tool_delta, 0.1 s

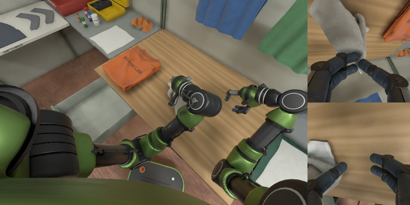R 371 565 317, -11 96 25, 66 26 -71, 39, tips 0 -29 145, 12 27 146, -12 28 147. L 120 494 374, 13 76 63, -79 -31 54, 0, tips 0 8 143, 12 -8 145, -12 -8 145. Base. Head 15 60. Camera 1557, 0 87 50, 100 0 0

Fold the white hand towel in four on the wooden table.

Rt500500500i500500500m500500500 L480513476499496498500t500483491i500514493m500514493 E500500
